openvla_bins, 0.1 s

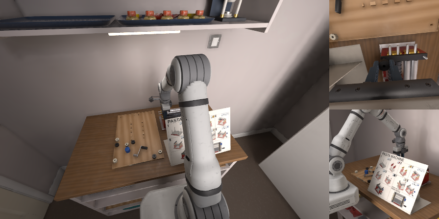R 1 38 844, 0 75 66, -20 -65 73, 25. Base. Camera 1608, 0 -74 -67

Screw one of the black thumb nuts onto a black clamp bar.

128 129 129 128 129 129 0 128 128 128
